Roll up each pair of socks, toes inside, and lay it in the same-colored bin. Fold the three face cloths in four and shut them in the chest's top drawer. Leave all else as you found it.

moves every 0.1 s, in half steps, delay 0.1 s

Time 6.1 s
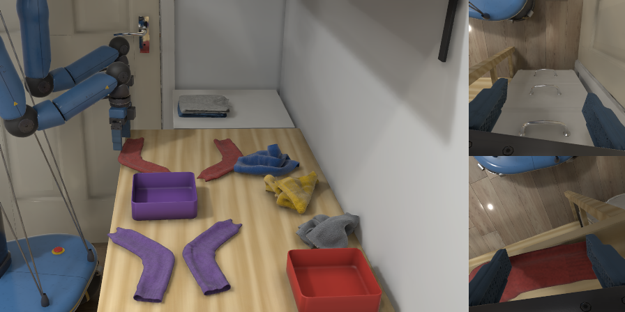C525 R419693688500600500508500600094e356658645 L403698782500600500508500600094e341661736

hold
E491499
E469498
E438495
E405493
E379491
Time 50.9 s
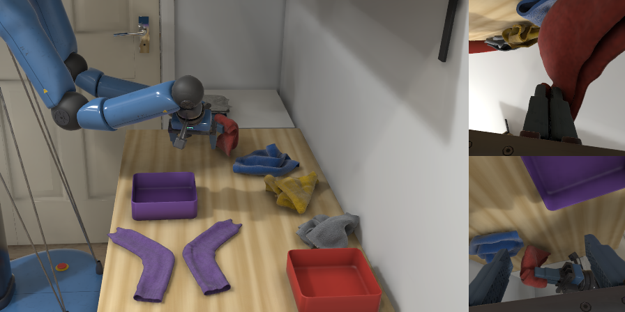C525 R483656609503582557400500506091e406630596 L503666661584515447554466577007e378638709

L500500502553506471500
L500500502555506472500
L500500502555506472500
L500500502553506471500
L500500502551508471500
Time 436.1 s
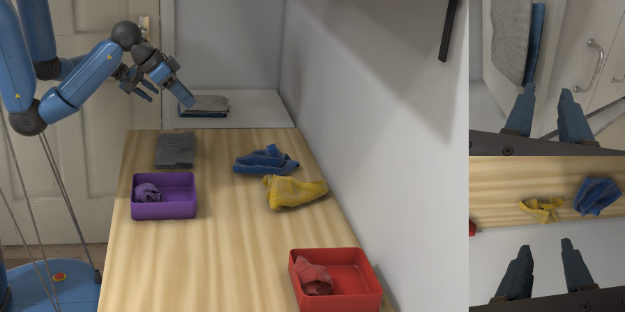C525 R480630611567574508482506598036e380638595 L434688783578562508439579494030e357638706

R500552500e494542499 L500552500e500542502
R498546500e496540500 L500546500e500540500
R498540500e500540500 L500538500e500540500
R500538500e502540500 L500538500e500540500
R500538500e502540500 L500540500e500540500
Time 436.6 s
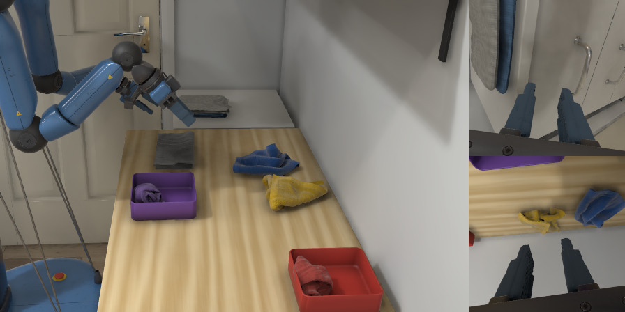C525 R480642611567574508482506598036e379647594 L434700783578562508439579494030e357648706

R500538500e502540500 L500538500e500540500
R500540500e500540500 L500540500e500540500
R500540500e502540500 L500540498e500540498
R500540500e502540500 L500538500e500540498
R500538498e502540500 L498538500e500540500
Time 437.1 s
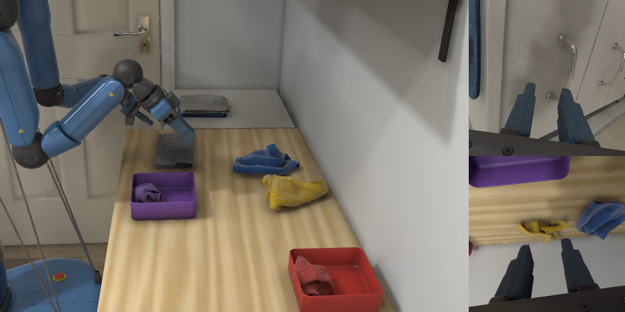C525 R480653611567574508482506598036e379659594 L434711783578562508439579494030e357659706

R500538498e502540500 L498538500e500540500
R500534500e504540500 L500536500e500540498
R500526500e510538503 L500526500e498538498
R498514500e508522501 L500512500e498524498
hold
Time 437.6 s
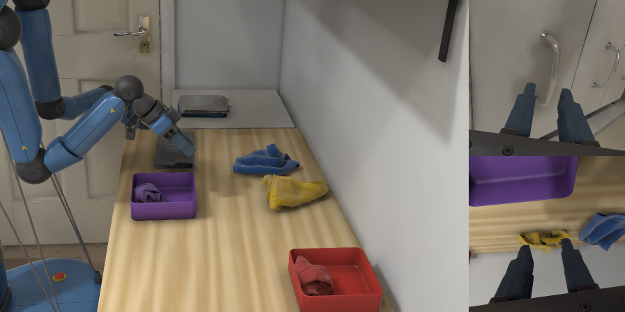C525 R480663611567574508482506598036e380671595 L434722783578562508439579494030e357671706

hold
R500500500
hold
hold
L506508501
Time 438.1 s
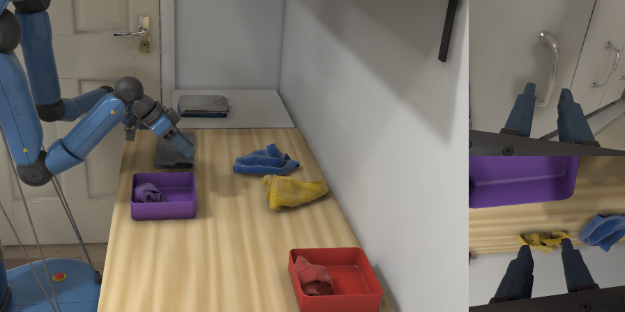C525 R480663611567574508482506598036e380670595 L434722783578562508439579494030e357671706

L514516502
L522526503
L530534506
L532534506
L528528505
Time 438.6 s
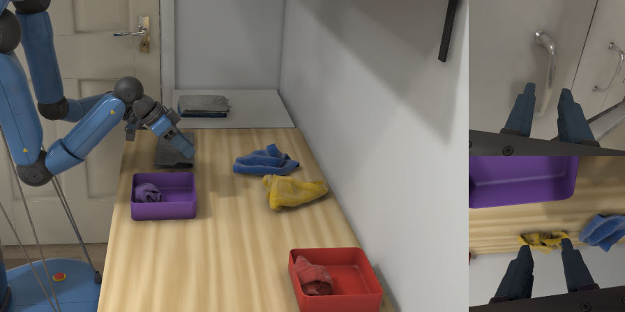C525 R480663611567574508482506598036e380670595 L440728784578562508439579494030e359671709

L526524503
L524520503
L520518500
L518514500
L514510502
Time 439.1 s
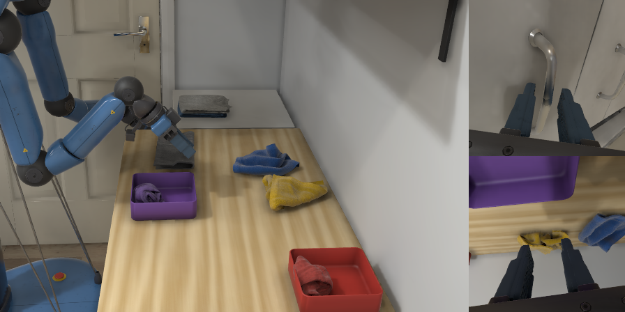C525 R480663611567574508482506598036e380670595 L447734785578562508439579494030e363670715

L510506501
hold
hold
L500500500500500500486
L500502500
L498504500
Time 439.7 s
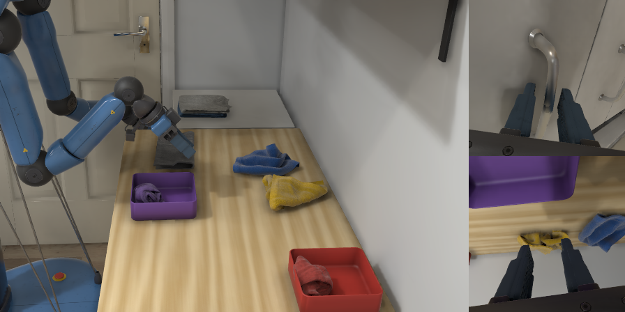C525 R480663611567574508482506598036e380670595 L449736785578562508439579494030e365669716

L498504500
hold
hold
L500500500500500500484
hold
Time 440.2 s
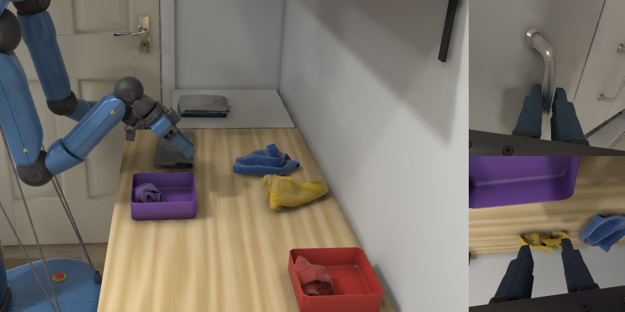C525 R480663611567574508482506598036e380670595 L449736785578561509439579494012e365669717

hold
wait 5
L492502499
L486502498
L476502497
L466502496
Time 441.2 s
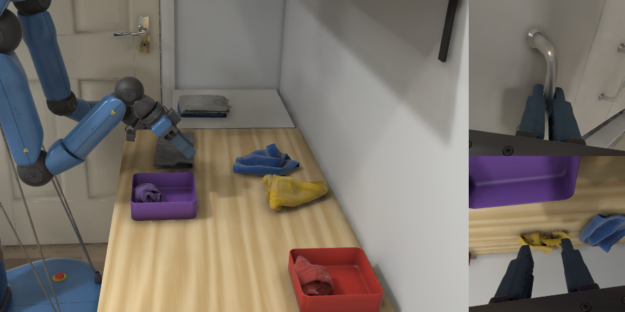C525 R481663611567574508482506598036e380671595 L448736785579561509439579494012e364669716

L461502493
L461502493
L466502496
L470502496
L470502496
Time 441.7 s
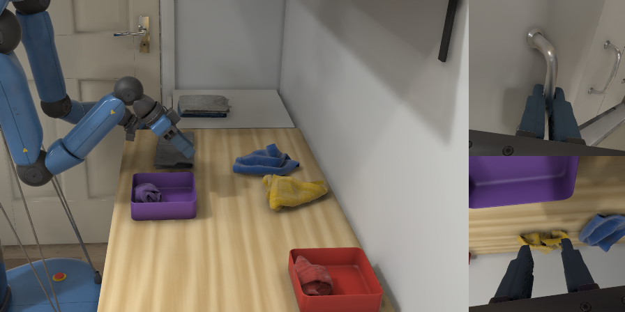C525 R480663611567574508482506598036e380670595 L439736784579561508439579494012e360670712

L470502496
L474502497
L480502498
L488502499
hold
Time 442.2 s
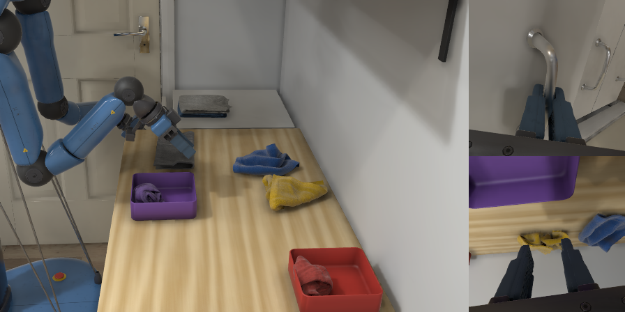C525 R480663611567574508482506598036e380670595 L434736783579561508439579494012e359671710

hold
L486502498
L476502497
L464502496
L458502495
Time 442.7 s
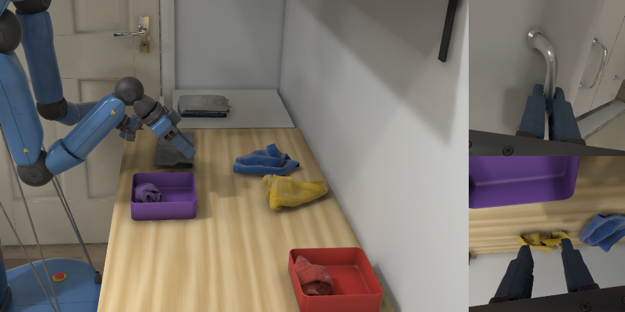C525 R481663611567574508482506598036e380670595 L430736783579561508439579494012e358671708

L454502494
L454502494
L454502496
L454500496
L454500496
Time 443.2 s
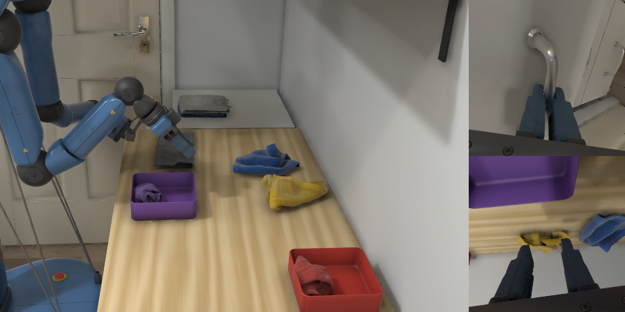C525 R480663611567574508482506598036e380670595 L418736782579561508439579494012e356671704

L456500497
L456500497
L454500496
L454500496
L456500497
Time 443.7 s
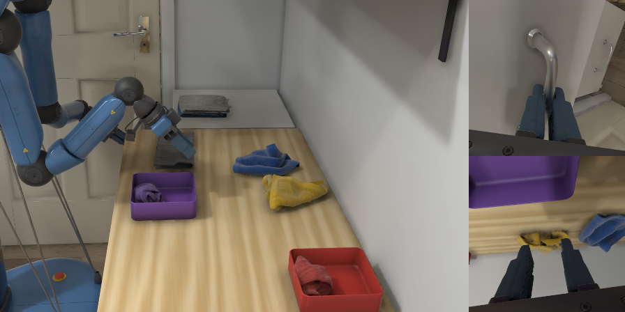C525 R480663611567574508482506598036e380670595 L407736781579561508439579494012e355671702

L456500497
L456498497
L456498497
L458498497
L464498498
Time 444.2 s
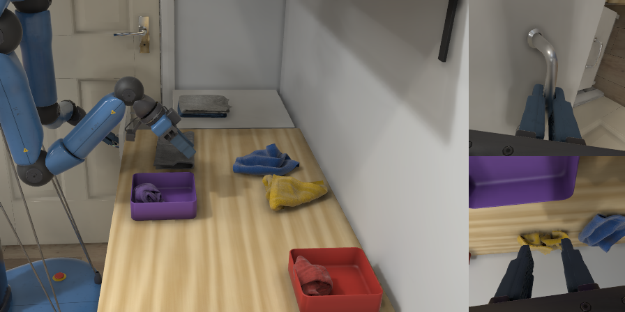C525 R480663611567574508482506598036e380671595 L396736779579561508439579494012e354671700

L474498499
L486498500
hold
hold
L492498501
L486498500
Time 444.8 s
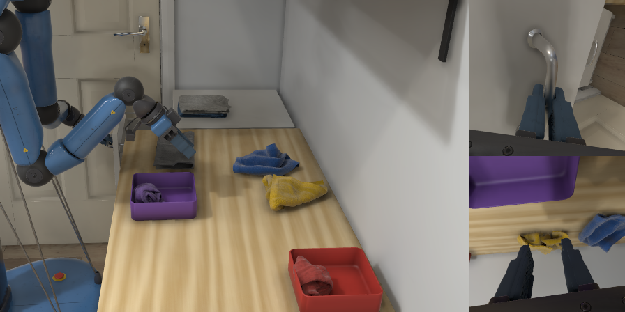C525 R480663611567574508482506598036e380670595 L392736779579561508439579494012e354671700

L482498500
L482498500
L480498500
L480498500
L480498500
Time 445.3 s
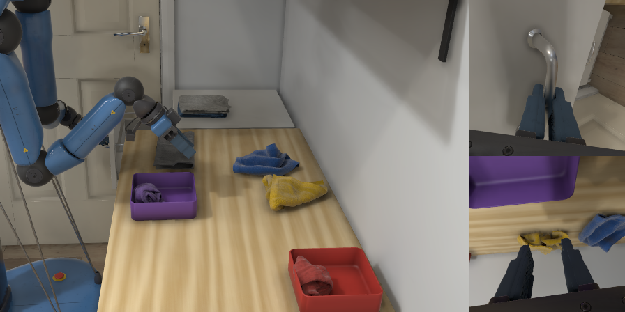C525 R480663611567574508482506598036e380670595 L387736778579561508439579494012e354671700

L484498500
L490498501
hold
hold
L492498501
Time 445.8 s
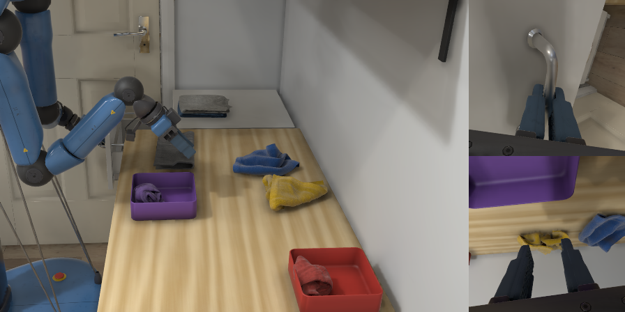C525 R480663611567574508482506598036e380670595 L385736778579561508439579494012e354671700

L486498500
L484498500
L482498500
L482498500
L482498500
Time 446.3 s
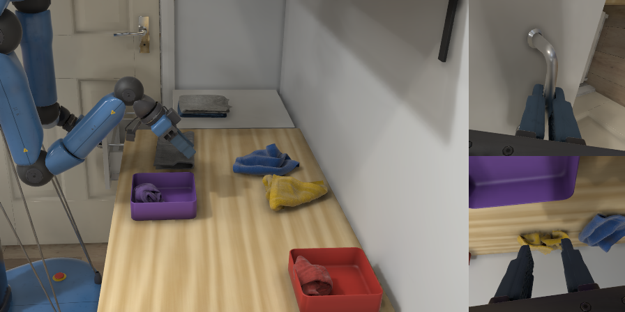C525 R480663611567574508482506598036e380670595 L382736778579561508439579494012e354671701

L484498500
L486498500
hold
hold
hold
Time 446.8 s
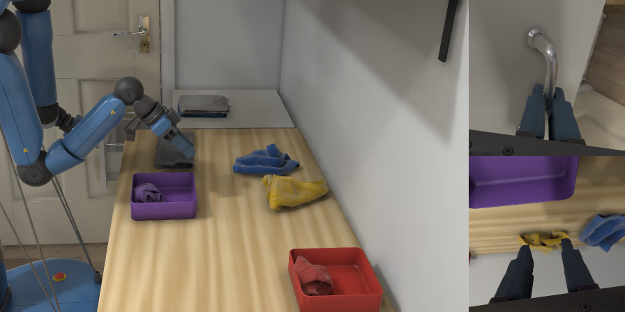C525 R480663611567574508482506598036e380670595 L379736778579561508439579494012e354671701

L498498502500500502504
hold
L498498502500500500510
L498496502500500500509
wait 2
L502500500500500500510
hold
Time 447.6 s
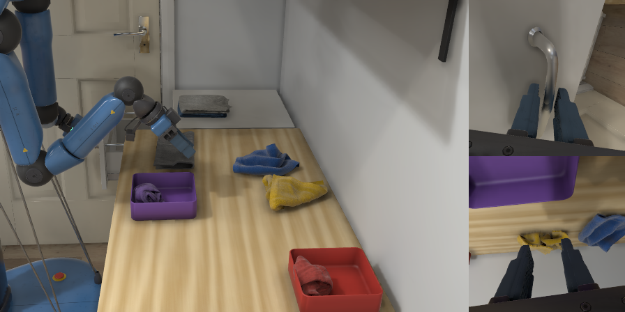C525 R480663611567574508482506598036e380670595 L379735778579561508439579494022e354671701

hold
hold
hold
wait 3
L498498500
L492494499
